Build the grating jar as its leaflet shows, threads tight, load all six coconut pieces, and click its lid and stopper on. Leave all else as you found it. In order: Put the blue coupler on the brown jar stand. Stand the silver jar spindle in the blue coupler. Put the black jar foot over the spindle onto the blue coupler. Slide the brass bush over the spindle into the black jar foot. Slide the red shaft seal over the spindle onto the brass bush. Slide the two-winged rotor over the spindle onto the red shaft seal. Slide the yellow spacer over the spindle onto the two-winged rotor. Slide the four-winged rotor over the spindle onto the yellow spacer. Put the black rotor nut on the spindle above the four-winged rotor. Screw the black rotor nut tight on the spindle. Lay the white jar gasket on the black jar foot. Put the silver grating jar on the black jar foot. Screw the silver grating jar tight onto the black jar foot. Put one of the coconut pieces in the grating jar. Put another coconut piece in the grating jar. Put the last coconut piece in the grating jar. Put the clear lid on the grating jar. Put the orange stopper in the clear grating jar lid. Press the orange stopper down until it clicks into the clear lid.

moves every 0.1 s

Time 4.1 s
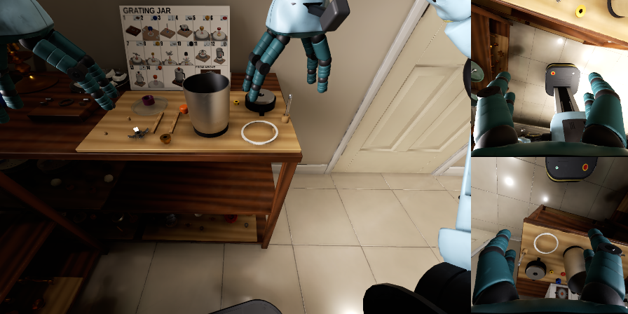C546 R524538334500600500403500476112t519434631i519566631m481566631r481434631e585519304 L438535314500600500597500525112t519566631i519434631m481434631r481566631e400515259 E486546

R500500499 L500500499t500499500i500501500m500501500r500499500
R505500498500502500500 Lt500488500i500512500m500512500r500488500
R514499496500506500500e512497491
R525499493500511500500e522494483 Lt500489500i500511500m500511500r500489500
R535499490500516500500e529493476 Lt500489500i500511500m500511500r500489500
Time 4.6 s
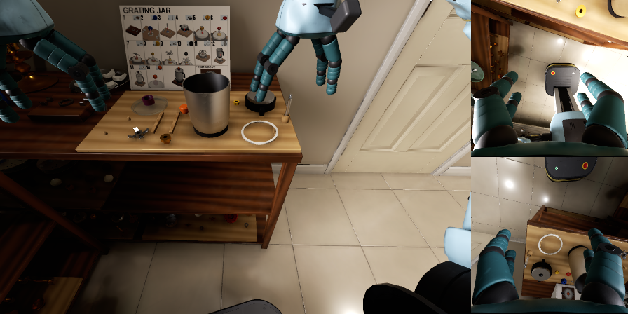C546 R528538333500600500402500481112t519434631i519566631m481566631r481434631e588518301 L438535314500600500597500525093t519554631i519445631m481445631r481555631e400515258 E486546

R542499488500520500500e533495472 Lt500489500i500511500m500511500r500489500
R546499487500521500500e534497469 Lt500489500i500511500m500511500r500489500
R547499487500522500500e533499468 Lt500489500i500511500m500511500r500489500
R547499487500521500500e531502470 L500499499t500489500i500511500m500511500r500489500
R542499488500519500500e526506476 Lt500489500i500511500m500511500r500489500
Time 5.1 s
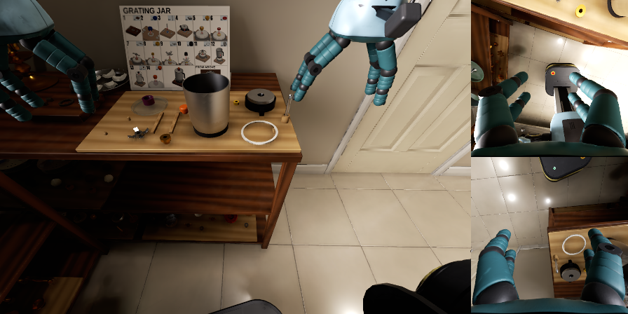C546 R547538329499600501401499512112t519434631i519566631m481566631r481434631e602517289 L438535314500600500597500525058t519536631i519462632m481462632r481538632e400516259 E486546

R535500490500516499500e520508483 Lt500495500i500511500m500511500r500489500
R524500493499512499500e512507489 Lt500495500i500505500m500505500r500495500
Lt500499500i500501500m500501500r500499500
Lt500493498i500507498m500507498r500493498
Lt500498499i500502499m500502499r500498499
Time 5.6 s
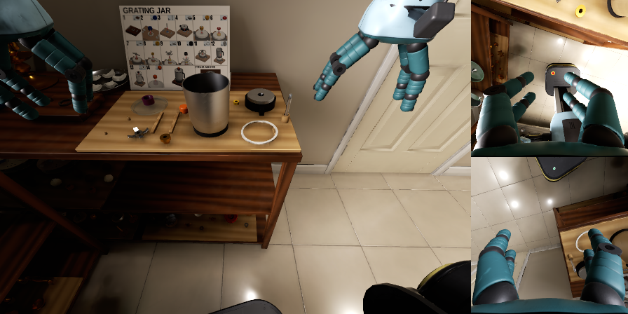C546 R555538327500600500403500525112t519434631i519566631m481566631r481434631e607519284 L438535315500600500597500525041t519528631i519471631m481471631r481529631e400515259 E486546

Lt500495499i500508498m500508498r500492498
Lt500502501i500499501m500499501r500501501
Li500499501m500499501r500501501
hold
R500499498 L500500498
hold
L499499498
L499499498
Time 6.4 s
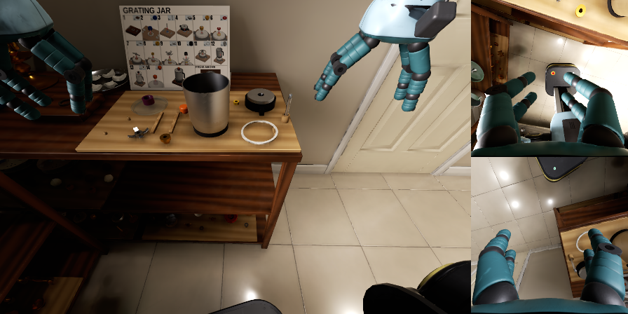C546 R555538326500600500403500525112t519434631i519566631m481566631r481434631e607519284 L438535314500600500597500525041t519529631i519471631m481471631r481529631e400515259 E486546

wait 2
R500499499 L500499499
R500495499e500495500 L500496499e500496501
R500489499e500489500 L500490499e500490500
R500482499e500482500 L500482499e500482500
R499475499e499476501 L500475498e501476501
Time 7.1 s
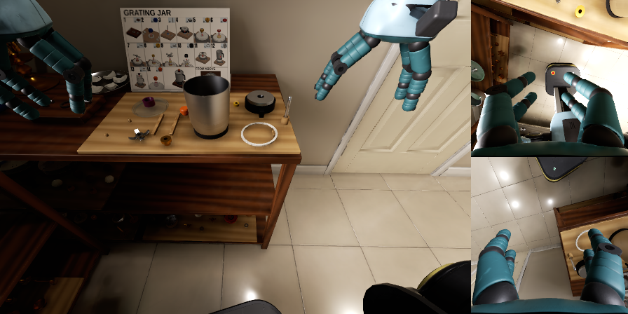C546 R555538326500600500403500525112t519434631i519566631m481566631r481434631e607519284 L438535314500600500597500525041t519529631i519471631m481471631r481529631e400515258 E486546

R499468499e498471501 L500468498e503472501
R500468499e498471501 L500468499e502471501
R500468498e499471500 L500468499e502471501
R500470498e499471500 L500470499e501472501
R499470499e499471500 L500471499e501472501
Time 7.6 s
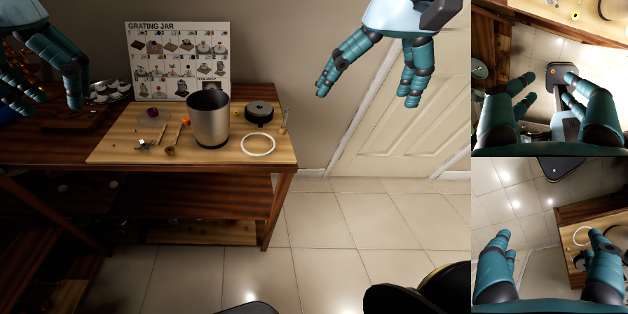C546 R555537326500600500403500525112t519434631i519566631m481566631r481434631e607518284 L438533314500600500597500525041t519529631i519471631m481471631r481529631e400515259 E486546

R499473499e500473501 L500473499e500473501
R500472499e500472501 L499472499e500472501
R500472499e500472500 L499472499e500472500
R500472499e500472500 L500473499e500473500
R500472498e500473500 L500473498e500473500
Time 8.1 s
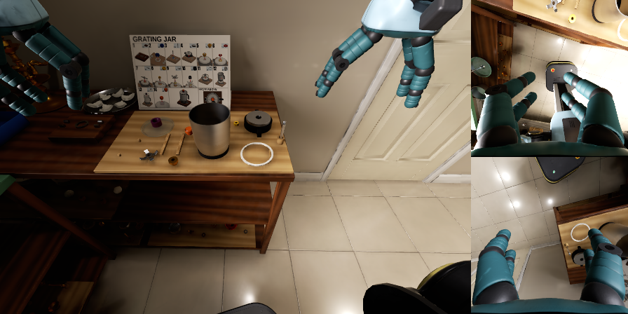C546 R555537326500600500403500525112t519434631i519566631m481566631r481434631e607518284 L438533314500600500597500525041t519529631i519471631m481471631r481529631e400515259 E486546

R499472498e500473501 L500472498e500473501
R500472499e500472501 L500471499e500472501
R500474499e501472500 L500474499e499473501
R500478499e502475500 L500479499e497475500
L499486498
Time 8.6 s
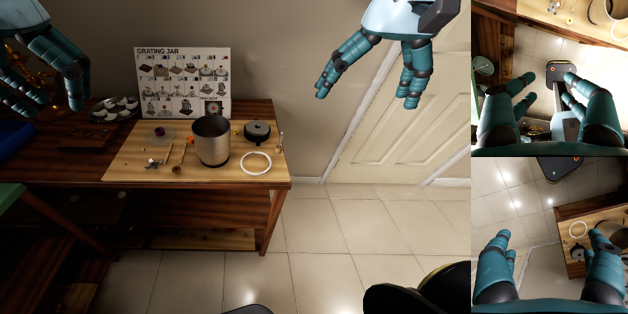C546 R555538326500600500403500525112t519434631i519566631m481566631r481434631e607519284 L438534314500600500597500525041t519529631i519471631m481471631r481529631e400515259 E486546

L499493498
R499497499
hold
hold
hold
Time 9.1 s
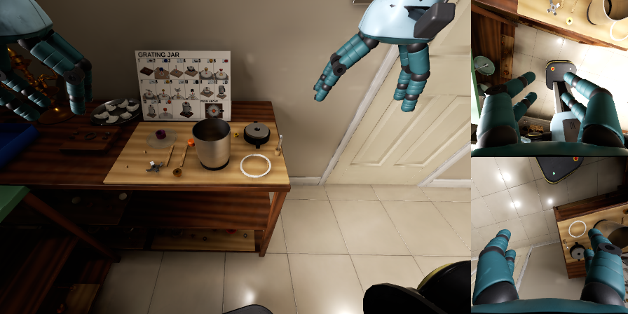C546 R555538326500600500403500525112t519434631i519566631m481566631r481434631e607519284 L438535314500600500597500525041t519529631i519471631m481471631r481529631e399515258 E486546

L500499499 B501500499
B505502492
R500499499 B511505481
B519507468
B527509455
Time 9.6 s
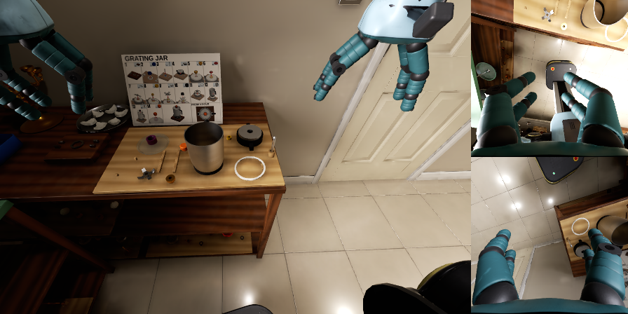C546 R555538327500600500403500525112t519434631i519566631m481566631r481434631e607519286 L438535315500600500597500525041t519529631i519471631m481471631r481529631e400516257 E486546

B533511445
B538513437
B542514431
B544514426
B545514425
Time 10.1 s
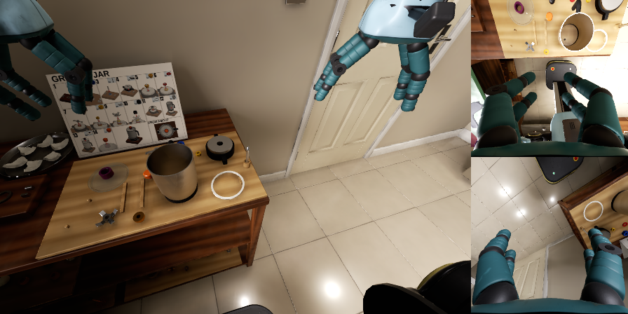C546 R555538327500600500403500525112t519434631i519566631m481566631r481434631e607519285 L438535314500600500597500525041t519529631i519471631m481471631r481529631e400515254 E486546

B544515426
B542514429
B539513435
B535512443
B529510452
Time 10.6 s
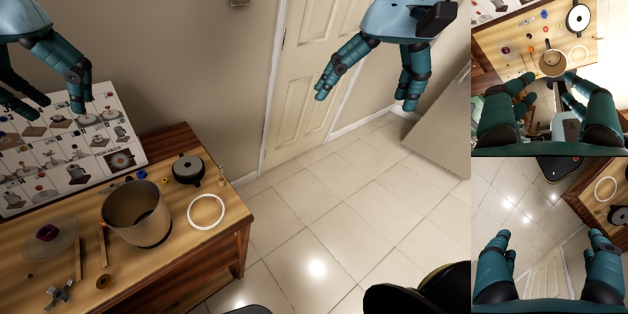C546 R555538326500600500403500525112t519434631i519566631m481566631r481434631e608519284 L438535314500600500597500525041t519529631i519471631m481471631r481529631e400515255 E486546

B522507463
B514505476
B506503489
R501499497501500500500
R500499497
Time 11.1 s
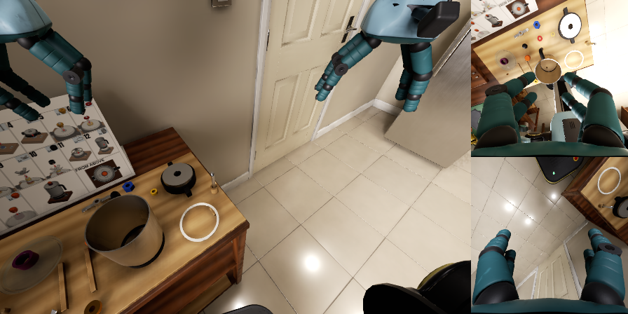C546 R555538326500600500403500525112t519434631i519566631m481566631r481434631e608519284 L438535314500600500597500525041t519529631i519471631m481471631r481529631e399515258 E486546

hold
hold
hold
E513501
E540502
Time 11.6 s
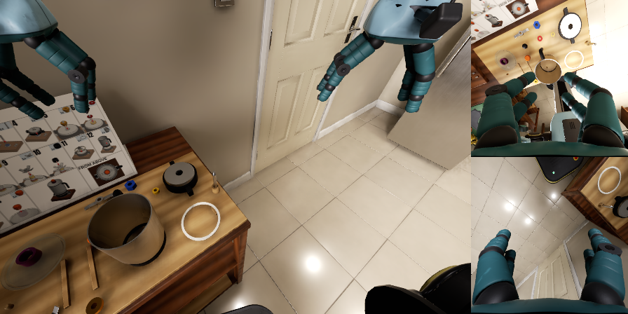C546 R558538325500600500404500528112t519434631i519566631m481566631r481434631e609519281 L440535316500600500598500522041t519529631i519471631m481471631r481529631e400515261 E487546

E574504
E604506
E622508
E625508
E610507
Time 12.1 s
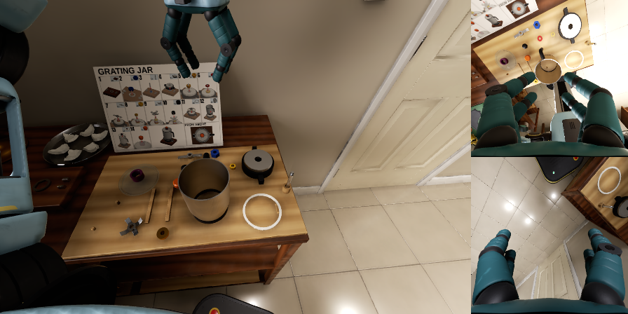C548 R599538280500600500435500576112t519434631i519566631m481566631r481434631e618519215 L496534336500600500594500465041t519529631i519471631m481471631r481529631e432515312 E520548

E581505
hold
hold
hold
hold
